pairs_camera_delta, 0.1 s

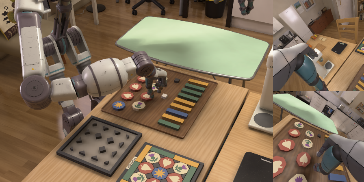R 91 6 1803, 1 80 59, 70 -43 57, 16, tips 21 32 153, 23 84 155, 9 54 93. L 379 -346 1531, 1 80 60, -65 -45 62, 119, tips 22 14 152, 30 -130 154, 6 -130 154. Camera 1135, -1 -80 -59

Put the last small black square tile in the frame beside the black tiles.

R: position x=+31 y=-27 z=+34 rotation rx=-0.1 ry=-4.0 rz=-3.0 grip=-1 thumb thumb_x=+0 thumb_y=+0 thumb_z=+0 index index_x=-1 index_y=+0 index_z=+0 middle middle_x=+0 middle_y=-1 middle_z=+0 | L: position x=+0 y=+0 z=+0 rotation rx=-0.1 ry=+0.0 rz=+0.1
